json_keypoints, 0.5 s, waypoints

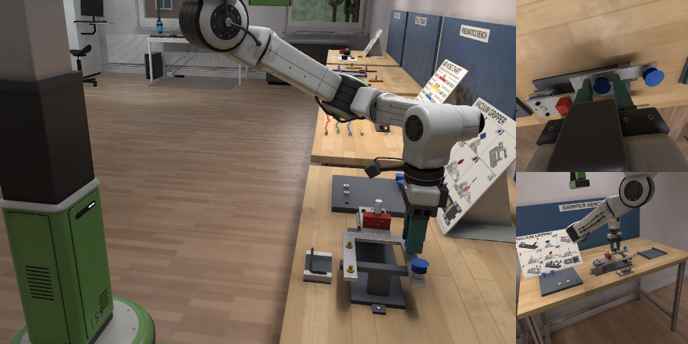R 747 -117 106, 0 0 -100, 1 -100 0, 40. Base. Camera 583 -906 528, -16 92 -36, 98 18 2
{"arm": {"points": [746.4, -116.7, 226.5, 746.3, -86.9, 106.4, 746.7, -146.7, 106.5]}, "base": [0.0, 0.0, 0.000]}

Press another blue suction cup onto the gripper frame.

{"arm": {"points": [747.8, -99.8, 251.7, 747.7, -70.2, 131.6, 748.1, -130.0, 131.7]}, "base": [0.2, 0.0, 0.000]}
